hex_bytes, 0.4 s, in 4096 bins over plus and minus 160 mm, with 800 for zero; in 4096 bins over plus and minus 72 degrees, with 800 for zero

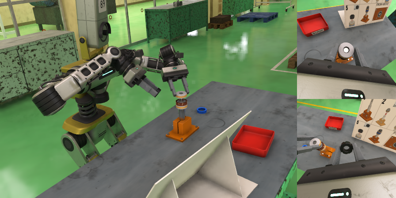R -9 398 964, 72 65 -24, -21 -13 -97, 37. L 99 463 1090, 19 66 -72, -97 0 -25, 47. Base. Camera 663, -4 40 91, 100 9 0

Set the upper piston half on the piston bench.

800800800800800800C078A76DB62D82C8057D5A98800800800
